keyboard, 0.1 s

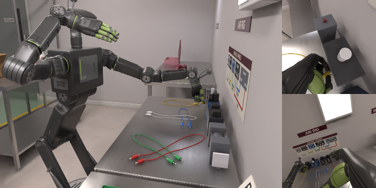R -155 39 1091, 55 56 62, 78 -10 -61, 96, tips 15 -12 123, 21 106 124, 4 106 125, -13 107 122, -28 104 102. L 413 480 1421, 27 80 -53, -20 -49 -85, 2, tips 14 -35 105, 19 -59 108, 6 -46 62, -10 -44 56, -22 -42 51. Base. Camera 520, 0 28 96, 100 0 0

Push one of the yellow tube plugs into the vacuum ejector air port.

L> z6 thumb 0 2 -1 index 1 -2 -1
